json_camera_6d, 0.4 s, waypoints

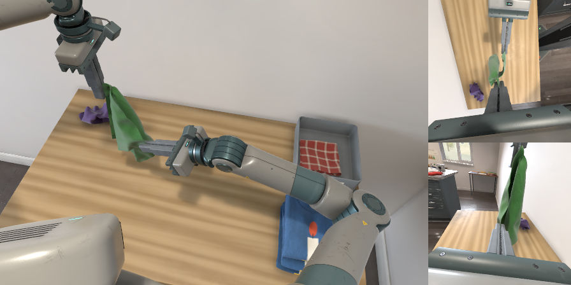R -186 10 872, -85 -6 52, 38 -75 54, 2. L -278 -123 779, -2 58 81, -18 80 -57, 2. Base. Camera 961, 2 -58 -81
{"right": {"position": [-0.186, 0.010, 0.872], "rotation": [-0.356, -0.659, -0.662, 0.382, -0.750, 0.540], "gripper": 0.002}, "left": {"position": [-0.278, -0.123, 0.779], "rotation": [0.983, 0.160, -0.085, -0.179, 0.799, -0.575], "gripper": 0.002}, "base": [0.000, 0.000, 0.000]}

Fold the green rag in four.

{"right": {"position": [-0.148, 0.009, 0.862], "rotation": [-0.535, -0.638, -0.554, 0.337, -0.762, 0.552], "gripper": 0.003}, "left": {"position": [-0.278, -0.113, 0.788], "rotation": [0.983, 0.160, -0.084, -0.180, 0.799, -0.575], "gripper": 0.000}, "base": [0.000, 0.000, 0.000]}
